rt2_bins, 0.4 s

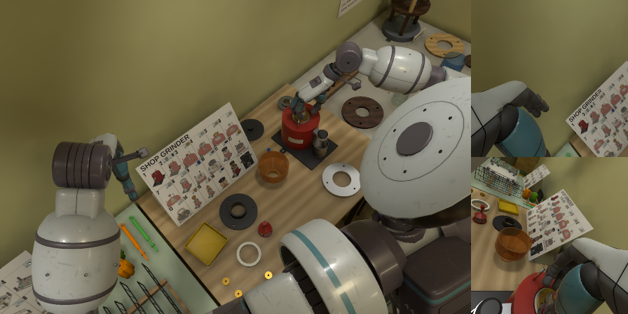R 640 -178 203, 2 4 -100, 25 97 4, 32, tips 21 32 153, 34 83 155, 10 86 156. L 514 479 510, 0 0 -100, -100 0 0, 119, tips 21 14 152, 30 -130 154, 6 -130 154. Base. Camera -4 361 1208, 51 -18 -85, -45 -89 -9

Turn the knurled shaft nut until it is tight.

0 160 143 127 128 128 128 193 127 127 128 128 127 128 128 127 127 128 128 128 128 128 128 0 128 128 128 128 128 128 128 128 128 128 128 128
